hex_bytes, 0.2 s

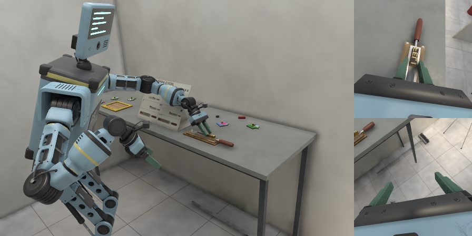R -127 529 942, 57 80 20, 33 0 -94, 110. L 133 656 1428, 47 73 -50, -72 -1 -70, 27. Base. Camera 701, -2 36 93, 100 6 0

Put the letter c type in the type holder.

80080080080080080000081E7FC7DC800800800C11800800800
